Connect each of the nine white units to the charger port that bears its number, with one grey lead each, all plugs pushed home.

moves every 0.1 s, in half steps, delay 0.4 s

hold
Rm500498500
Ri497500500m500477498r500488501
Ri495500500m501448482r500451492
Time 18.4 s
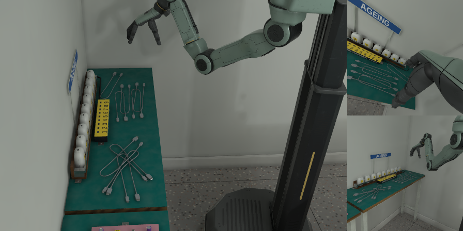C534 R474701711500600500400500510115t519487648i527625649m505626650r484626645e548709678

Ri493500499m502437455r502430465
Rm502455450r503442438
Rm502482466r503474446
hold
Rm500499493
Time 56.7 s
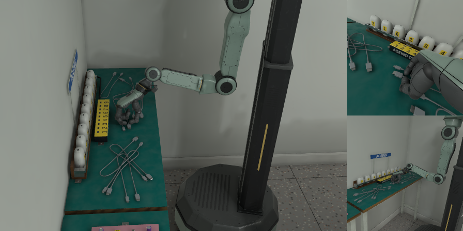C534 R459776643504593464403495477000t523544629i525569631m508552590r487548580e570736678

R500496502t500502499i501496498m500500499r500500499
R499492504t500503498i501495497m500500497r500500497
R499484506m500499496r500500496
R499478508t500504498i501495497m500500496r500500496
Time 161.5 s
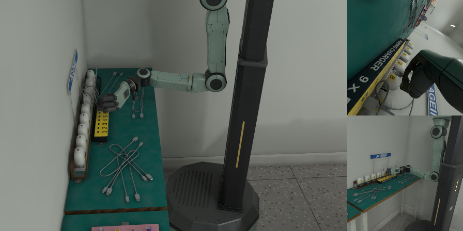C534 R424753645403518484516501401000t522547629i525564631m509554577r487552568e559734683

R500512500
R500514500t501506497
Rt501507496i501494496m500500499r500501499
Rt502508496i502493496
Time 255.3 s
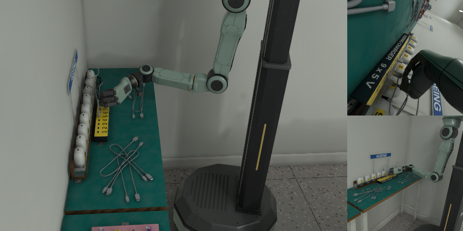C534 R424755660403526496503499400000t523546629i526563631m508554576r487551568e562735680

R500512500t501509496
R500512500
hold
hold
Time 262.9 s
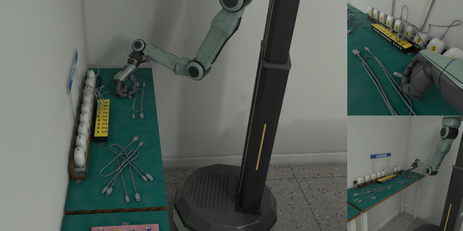C534 R453776706517593469413500451000t522545629i525567631m507552590r487549580e540728698

R498490502t501503498i501496498m500500498r500500498
R497484505t501503497i501495497m501500496r500500496
R497480508t501505497i501494496
R497478508t500504498i500496497m500500496r500500496
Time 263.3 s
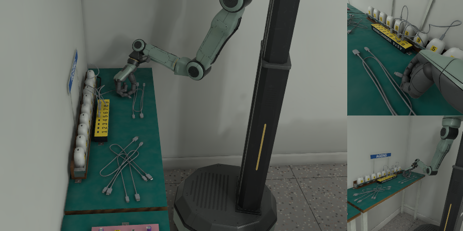C534 R452776706517593469413500451000t522547629i525564631m507552590r487549580e540728698

R495480507i501496498m500500496r500500497
R497486505m500500496r500500497
R498492502m500500496r500501497
R498496502
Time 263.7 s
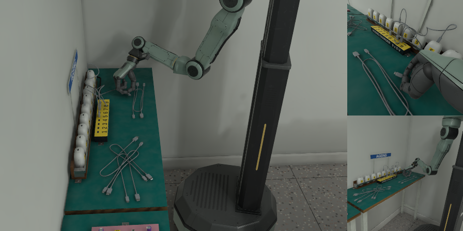C534 R452772708517593469413500451000t522546628i525564631m508552585r487549575e539728699

Rm500500497r500501497
R500500500
Rm500501498r500501498
R500498500
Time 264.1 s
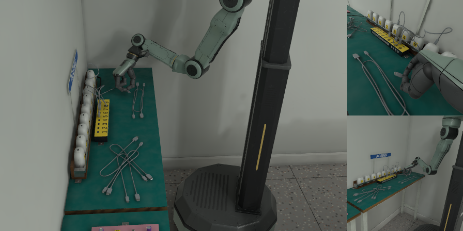C534 R451770709517593469413500451000t522546629i525564631m508552580r487550571e538727700

R498488500505496507500
R492476501510490517500
R480462503516482530500
R469450506520478540500
R461448509522476543500
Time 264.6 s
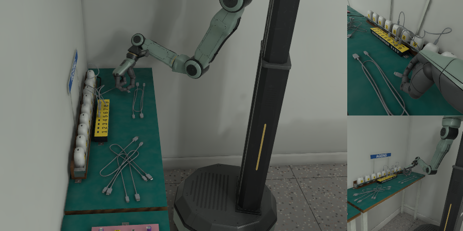C534 R451768709515594470414498450000t522546629i525564631m508553578r487551569e538727700

R453452512524476543500t501505498i501495497m500501499r500501499
R450454515522476543500t501506497i501494497
R450456515522474543500t501507497i501493496m500501499
R450460517522474543500t501508496m500500499
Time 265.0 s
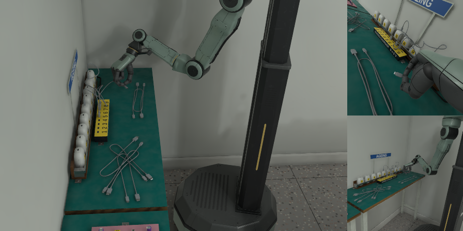C534 R443759711492599485425484436000t522546629i525564631m508553578r487551569e539728699

R448464517522476543500t501509496i501492495
R446466518522476545500t502509495i502491495
R448468517522476545500
R448474517524476543500r500500499
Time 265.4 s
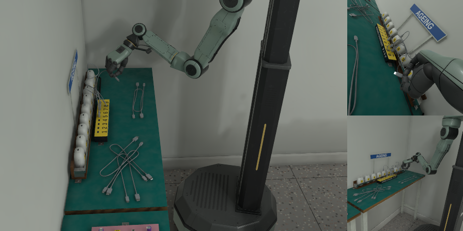C534 R432750714465594497444476421000t522546629i525564631m508554577r487552568e536726701

R448476517524476543500t501508496i501493495
R450482517522476545500i501492495
R452490519522476545500t501509495
R460502516524476543500t501508496
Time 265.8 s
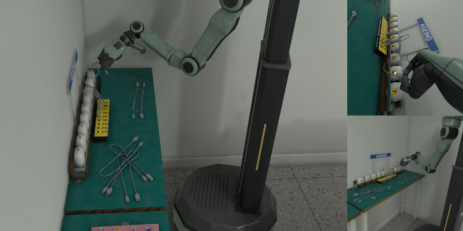C534 R419741718435576502469476408000t522547629i526564631m508554576r487552568e532724704

R465508513522478539500t501505497i501495497
R479512507516484528500t501504498
R490512503508490517500r500500501
R496510501505496509500
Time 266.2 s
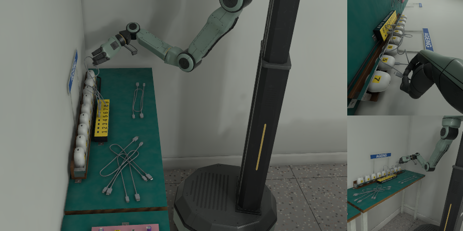C534 R407737722413550499493487401000t522547629i525564631m508554576r487552567e527720708

R500506500503498504500m500500501
R500504500502498502500
hold
hold
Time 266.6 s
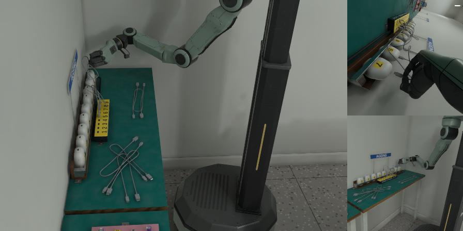C534 R402739723406533493506497400000t522546629i525564631m508554576r487552567e524718710

hold
hold
R502502500499500504500
R502504500497498508500
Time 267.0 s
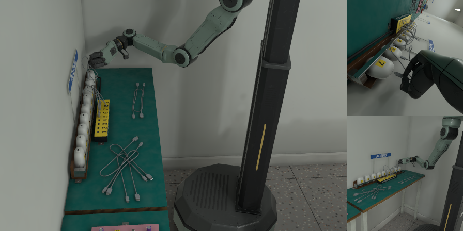C534 R402740723405531493507498400000t522546629i525564631m508554577r487552568e524718711

R500508500497498506500
R498510500
R500512500
R500510500
R500512500
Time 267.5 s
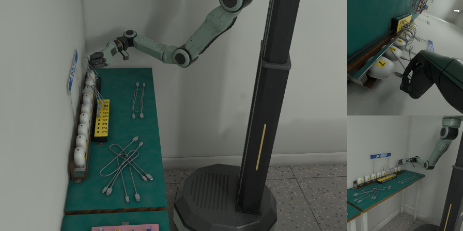C534 R402740723404528492508497400000t522546629i525564631m508554577r487552568e524718711

R500512500t501505498
R500512500t501506497i501494496m500500499
Rt501507497i501493496
Rt501508496i501492495
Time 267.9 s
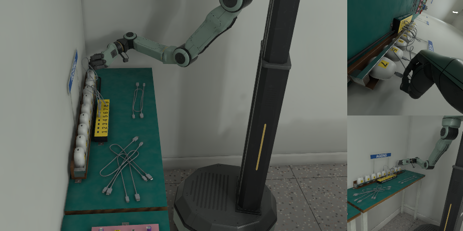C534 R402742723404527491508497400000t522546629i525564631m508554577r487552568e524718711

Rt502509496i502491495
Rt502509495r500500499
hold
hold
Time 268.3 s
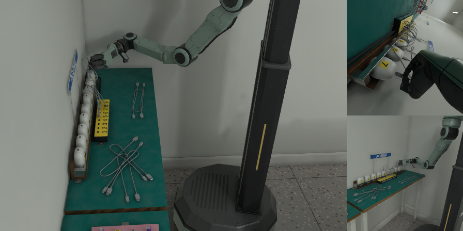C534 R402742724404527491508497400000t522547629i525564631m508554576r487552568e524718711

hold
R502516500t502511494i502489493r500500501
R502520502t503517490i503484489
R502526502t503518490i503482488
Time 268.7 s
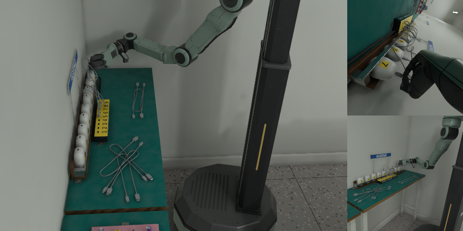C534 R402742723404527491508497400000t522547629i525564631m508554576r487552567e524718711

R500524502
R500524500
R500526498t504518489r500500499
Ri504481487
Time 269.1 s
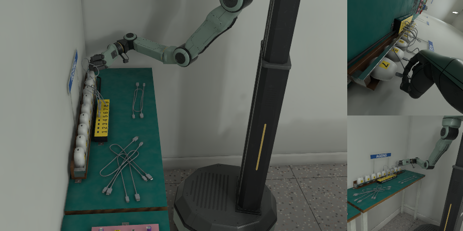C534 R402743724404526491508497400000t521547628i525564632m508554576r487552568e524718711

hold
hold
R500518498
R500510498
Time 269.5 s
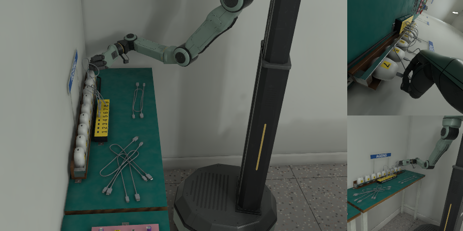C534 R402743724404526492508497400000t521548629i525564632m508554576r487552567e524717712

R500504498t503513493i503487491m500499503r500499503
R500500498t502506497i501494496m500500507r500497507
R500498498t501497500i500504499m500499512r500499509
R500496498t501492500i499509499r500499507
Rt501490500i499511499r500499506
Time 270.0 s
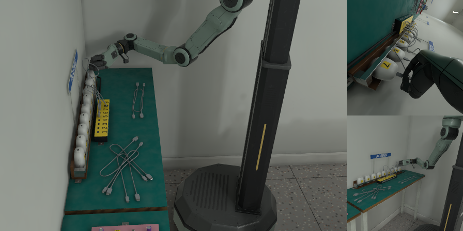C534 R402743724404527492508497400000t521548629i525564632m508554577r487551568e524718711

Rt500494500i499506500m500500502
hold
Ri500499500
Rt500501500i500499500
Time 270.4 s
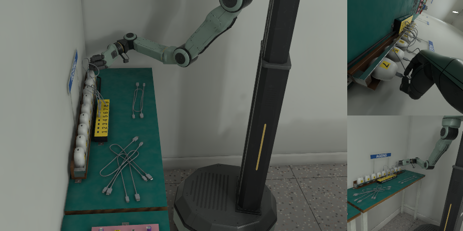C534 R402743724404527491508497400004t523539629i524574630m508553588r487549579e524718711

hold
R502500500
R508498501
R518492502
R531486502
R541484503
R543484504
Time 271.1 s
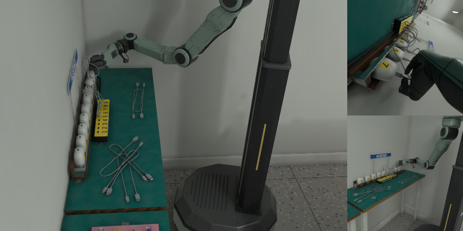C534 R403743724404527491508497400004t522540629i524573630m508552589r487548580e525718711

R539486505
R523492503
hold
hold
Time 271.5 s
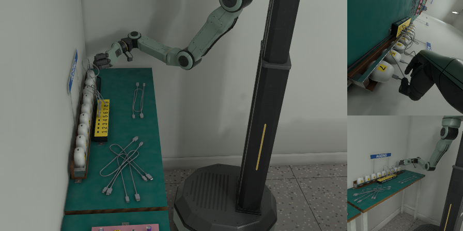C534 R410740724404527492508497400004t522540629i524573630m508552589r487548580e531722709

hold
hold
R500494500
R500484500e500484500
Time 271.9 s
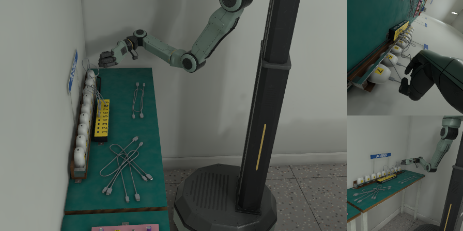C534 R414738725404527492508497400004t522540629i524573630m508552589r487548580e533723708

R500468500e502466500
R500456500e500458500
R502450500e500460500
R502454500e500462500
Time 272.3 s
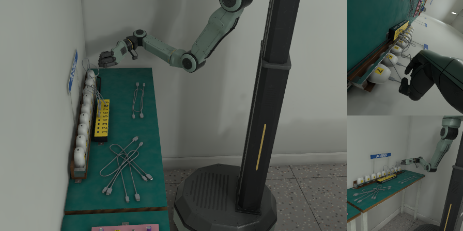C534 R414737725404527491508497400004t522540629i524573630m508552589r487548580e533722708

R500462500e500462500
R498464500e500462500
R500464500e500462500
R500470500e502462500
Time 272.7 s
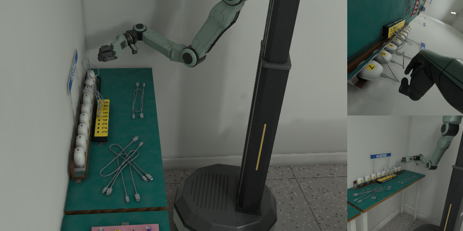C534 R415727725404527491508497400004t522540629i524573630m508552589r487548580e533713708

Re502472500
hold
hold
hold
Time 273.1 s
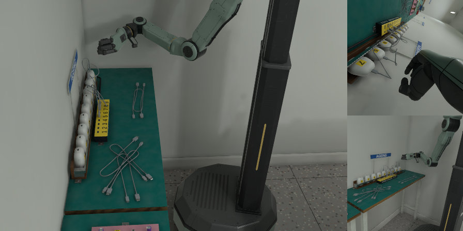C534 R414718725404527492508497400004t522540629i524573630m508552589r487548580e533704708

hold
R505494493501500492500
R512492484501502480500
R528504466501502464500
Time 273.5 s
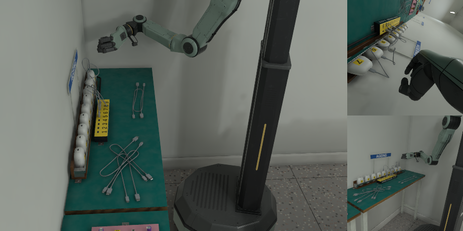C534 R414718725404527492508497400004t522540629i524573630m508552589r487548580e533703708

R543520446501502451500
R553534432501502449500
R559542427501502449500
R559550427501502451500
